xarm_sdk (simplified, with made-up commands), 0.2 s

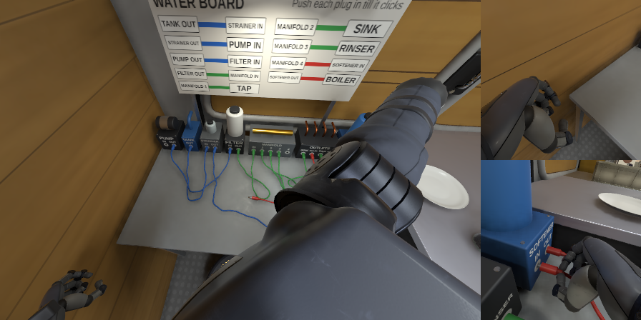R 67 -756 35, 24 -46 -86, -73 -66 16, 0, tips 17 37 105, 19 55 107, 7 44 67, -10 41 59, -21 40 55. L 368 242 152, 18 -46 -87, -93 -36 0, 14, tips 17 -27 106, 17 -67 108, 7 -43 75, -10 -40 66, -22 -39 59. Base. Head -43 54. Camera 103 -50 703, 43 -40 -81, -68 -73 0
right.set_servo_cartesian([67.0, -755.7, 34.7, 169.6, -29.5, -42.5])
right.set_gripper_position(0)
right.move_thumb(17.3, 36.7, 105.5)
right.move_index(18.7, 55.3, 107.3)
right.move_middle(6.8, 43.8, 67.3)
right.move_ring(-9.9, 40.8, 59.4)
right.move_little(-21.2, 40.1, 54.5)
left.set_servo_cartesian([368.3, 241.9, 151.8, 180.0, -29.8, -68.6])
left.set_gripper_position(120)
left.move_thumb(17.2, -26.6, 106.5)
left.move_index(17.4, -67.0, 107.5)
left.move_middle(6.7, -43.4, 74.7)
left.move_ring(-9.9, -40.0, 66.2)
left.move_little(-21.6, -38.8, 59.3)
base.move(0.0, 0.0, 0.0)
head.move(-43.1, 54.3)

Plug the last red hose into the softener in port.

right.set_servo_cartesian([72.5, -760.9, 35.1, 169.6, -29.6, -42.5])
right.move_thumb(18.3, 47.1, 100.4)
right.move_index(21.2, 44.3, 100.8)
right.move_middle(6.8, 43.8, 64.3)
right.move_ring(-10.0, 41.3, 57.6)
right.move_little(-20.8, 41.0, 52.5)
left.set_servo_cartesian([368.4, 242.1, 151.7, 179.9, -29.9, -68.6])
left.set_gripper_position(122)
left.move_thumb(17.2, -26.7, 106.5)
left.move_index(17.2, -66.2, 107.5)
left.move_middle(6.7, -43.4, 74.8)
left.move_ring(-9.9, -40.4, 66.1)
left.move_little(-21.2, -38.8, 58.9)
base.move(-0.1, 0.0, 0.0)
head.move(-43.0, 54.3)
